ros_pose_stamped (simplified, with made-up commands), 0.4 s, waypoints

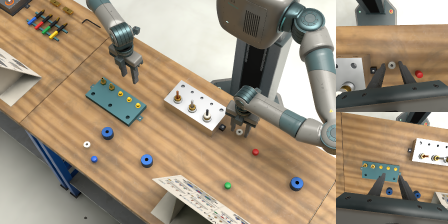R 552 -240 211, 0 0 -100, 0 100 0, 48. L 401 201 26, 0 1 -100, -13 99 1, 48. Base. Camera 1227 569 1701, -37 -34 -86, -62 78 -4
right_pose: {position: {x: 0.5521, y: -0.2396, z: 0.2110}, orientation: {x: -0.001, y: 1.000, z: -0.001, w: 0.000}}
right_gripper: {position: 0.0477}
left_pose: {position: {x: 0.4014, y: 0.2014, z: 0.0259}, orientation: {x: 0.068, y: -0.998, z: -0.003, w: 0.001}}
left_gripper: {position: 0.0481}
base: {forward: 0.0000, left: 0.0000, turn_left: 0.000}

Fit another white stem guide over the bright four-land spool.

right_pose: {position: {x: 0.5521, y: -0.2397, z: 0.2110}, orientation: {x: -0.001, y: 1.000, z: -0.001, w: 0.000}}
left_pose: {position: {x: 0.4011, y: 0.2012, z: 0.0215}, orientation: {x: 0.068, y: -0.998, z: -0.003, w: 0.000}}
left_gripper: {position: 0.0003}
base: {forward: 0.0001, left: -0.0001, turn_left: 0.000}
